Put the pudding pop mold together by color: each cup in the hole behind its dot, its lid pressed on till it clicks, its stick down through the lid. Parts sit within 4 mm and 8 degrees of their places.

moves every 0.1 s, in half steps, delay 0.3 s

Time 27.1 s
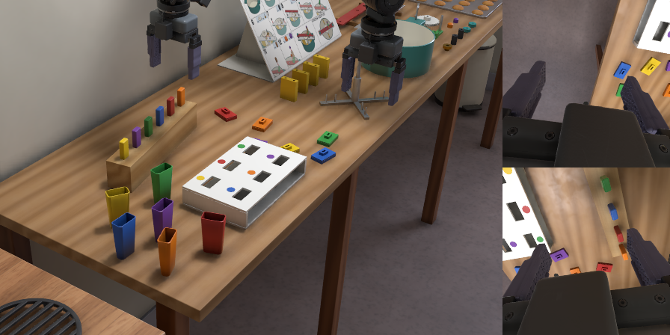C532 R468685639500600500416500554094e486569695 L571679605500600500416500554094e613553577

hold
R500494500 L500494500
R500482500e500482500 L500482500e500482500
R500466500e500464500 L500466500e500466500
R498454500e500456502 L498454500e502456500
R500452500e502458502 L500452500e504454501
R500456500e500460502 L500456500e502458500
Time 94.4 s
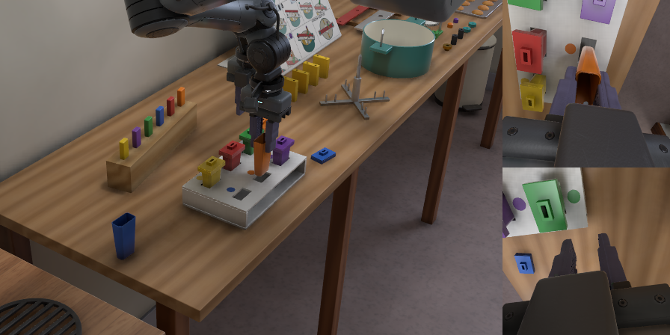C532 R512716651500600500412500548030e548608702 L518710603500600501585501447025e468615556

R524532588500496500500
R523530584500496500500e541494530
R518524565500496500500e528492522
R512516545
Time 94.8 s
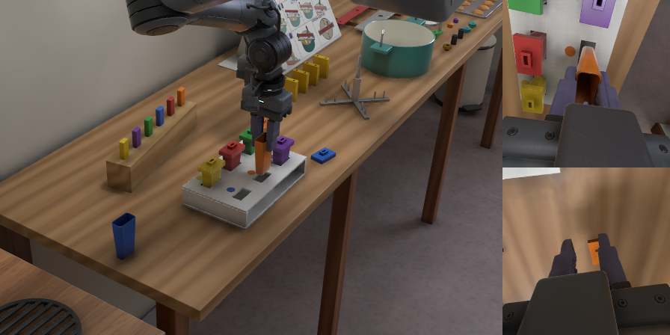C532 R517723670500600500410500544030e559608711 L518710603500600501585501447025e468615555

R506508523
hold
hold
hold
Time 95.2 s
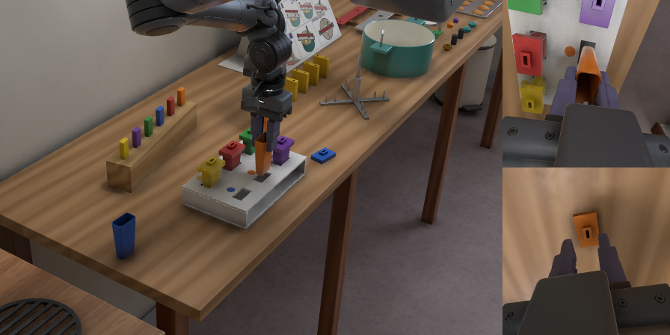C532 R520727681500600500410500543030e564607715 L518710603500600501585501447025e468615555

hold
L500508500
R500502500 L498518500
R500522500 L500528500
R500542500 L500536500
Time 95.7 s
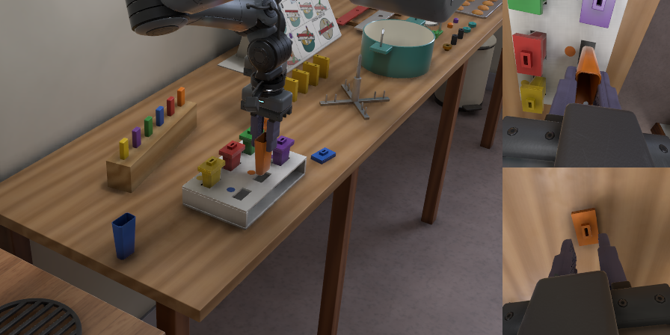C532 R520727681500600500410500543030e564607715 L518711603500600501585501447025e468615555

R500544498 L500542498
R500536500 L500540498
R500528500 L500532500
R500518500 L500522502
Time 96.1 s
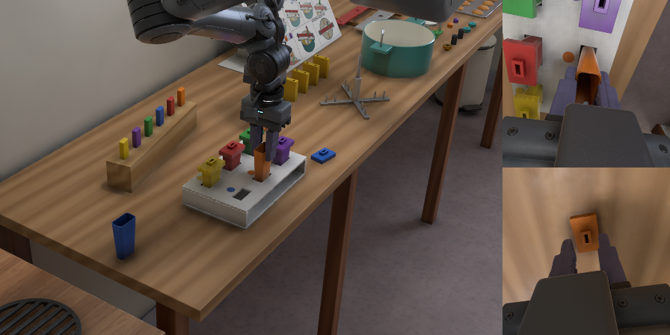C532 R520734681500600500410500543030e563612712 L518719603500600500585500447025e470619554

R500508500 L500510500
L500504500
hold
R500502500500502500470 L500500500500500500519
